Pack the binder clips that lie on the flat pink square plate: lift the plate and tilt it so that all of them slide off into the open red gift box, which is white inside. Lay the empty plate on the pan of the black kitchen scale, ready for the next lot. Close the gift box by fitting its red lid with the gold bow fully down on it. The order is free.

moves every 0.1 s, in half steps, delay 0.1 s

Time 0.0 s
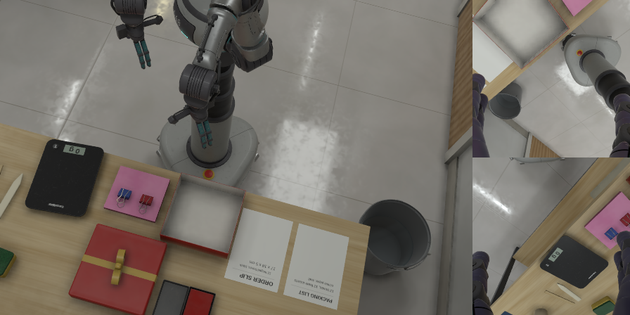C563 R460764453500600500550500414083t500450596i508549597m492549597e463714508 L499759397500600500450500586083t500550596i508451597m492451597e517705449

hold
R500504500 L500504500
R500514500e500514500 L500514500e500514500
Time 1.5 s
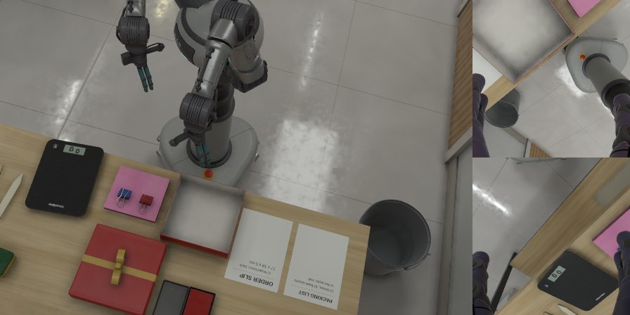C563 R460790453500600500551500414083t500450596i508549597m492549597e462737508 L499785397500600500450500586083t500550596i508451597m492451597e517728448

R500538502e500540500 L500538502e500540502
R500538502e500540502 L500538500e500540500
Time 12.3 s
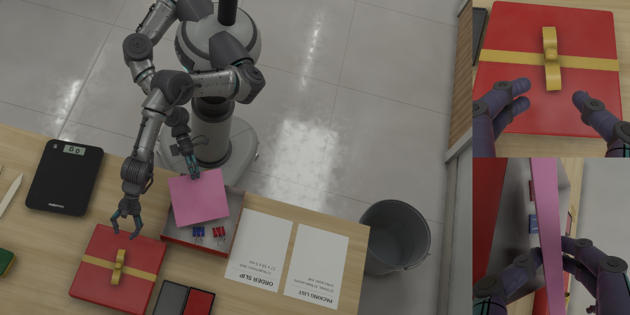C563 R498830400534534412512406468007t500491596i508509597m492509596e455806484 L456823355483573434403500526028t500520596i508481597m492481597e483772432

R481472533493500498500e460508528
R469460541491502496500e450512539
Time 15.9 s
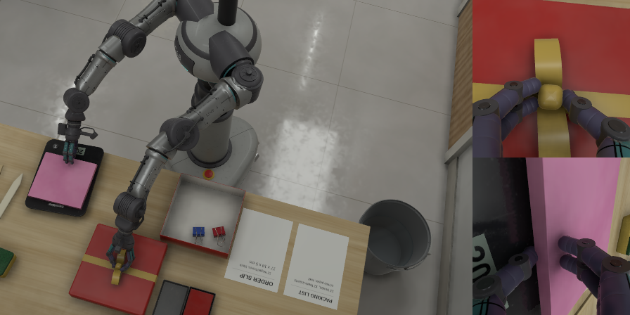C563 R411843415489568428490427432013t500486598i508510596m492510597e447798488 L452841339483573434403500526012t500511596i508488597m492488597e488799414

hold
Ri500494498
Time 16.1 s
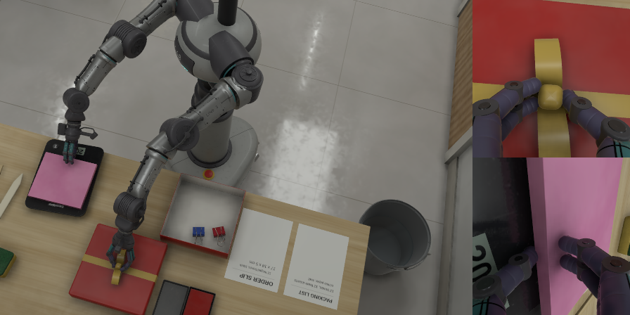C563 R411843415489569429490428432013t500486598i508510597m492511597e448798488 L452841339483573434403500526012t500511596i508488597m492488597e488799414

Rt500509497i500495499m500496499 Lt500490496i500508497m500507498
R500500502t500503499i500498500m500498500 L502498501t500488495i500510496m500509497
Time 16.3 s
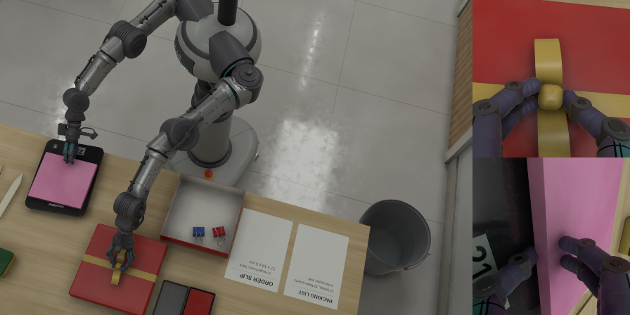C563 R411843415489569429489428432013t500486598i508510597m492511597e448798488 L452841339483573434403500526012t500511596i508488597m492488597e488799414

Rt500499500i500501500m500501500 L502494501
R501500504 L500484500
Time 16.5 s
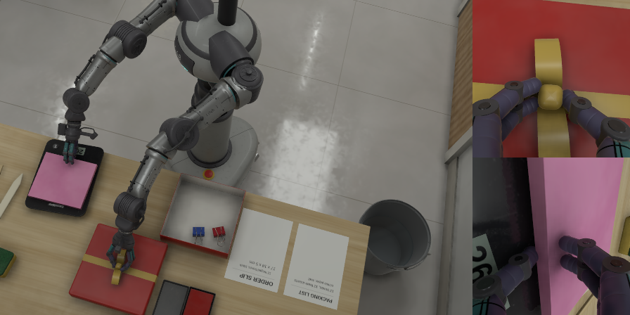C563 R411843415489569429489428432013t500486598i508511597m492511597e448798488 L452841339483573434403500526012t500511596i508488597m492488597e487798414

R501498504t500498500i500501500m500501500 L500472500
R501498504i500501500m500501500 L500448500
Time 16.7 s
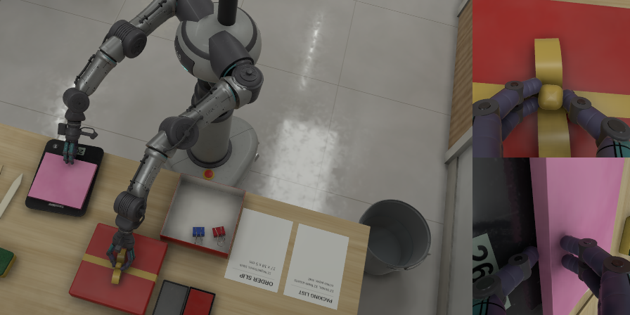C563 R411843415489569429489428431015t500486598i508512597m492512597e448798488 L452840339483573434403500526012t500511596i508488597m492488597e487797415

R501496506t500495500i500503500m500503500 L503426503
R502494516t500492499i500506500m500506500 L520422514
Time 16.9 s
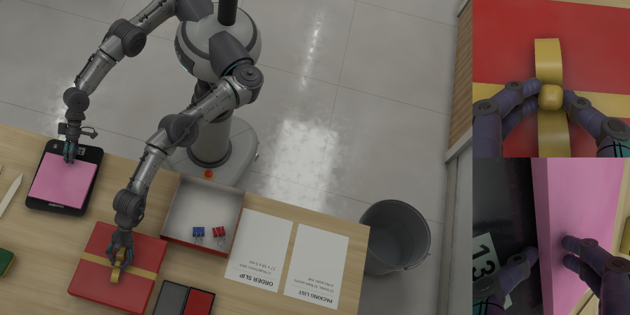C563 R411843415489570429489428431016t500485598i508512597m492512597e447797488 L452835339483573434403500526012t500511596i508488597m492488597e487794415

R501488529498500500500t500491499i500507500m500507500 L540432527
R505478544496500501500t500495499i500505500 L559460541
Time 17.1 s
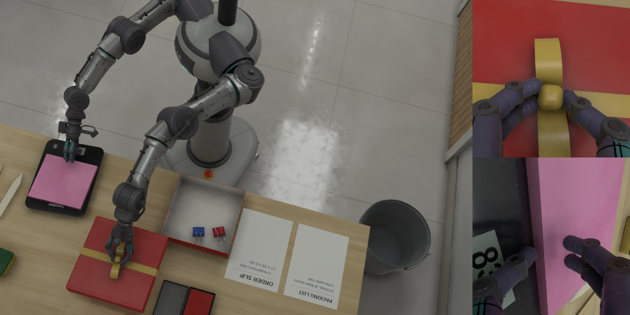C563 R411843417489570429489428431021t500482598i508514597m492515597e447793489 L454826340483573434403500526012t500511596i508488597m492488597e486786418

R509468555494500501500t500500499m500503499 L572490552500498500500
R513466571490500500500 L582504560
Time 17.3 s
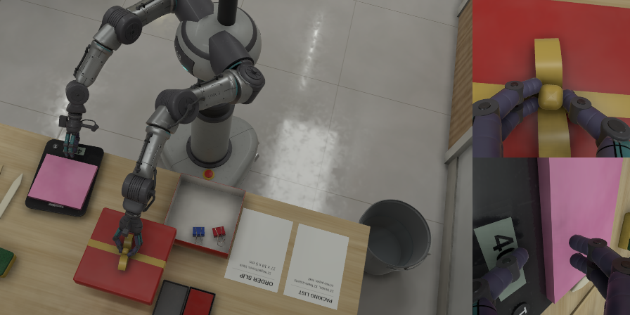C563 R411841421489569428489427432030t500477597i508518597m492519597e444786493 L460821344482572433403500526012t500511596i508488597m492488597e487775423

R515468589486500501500 L590508565
R520476598482498502500t500501500 L590508567
